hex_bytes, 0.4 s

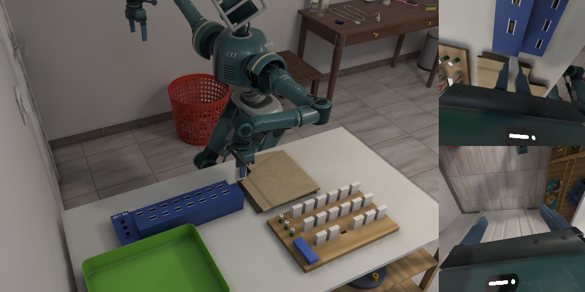R -360 724 1766, 0 100 0, 57 0 -82, 110. L 83 1002 1141, 1 100 -2, -45 2 89, 15. Base. Camera 1141, 0 61 79, 100 0 0

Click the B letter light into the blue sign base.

800800800800800800000A3AB048CC7D78027FDFFF800800800
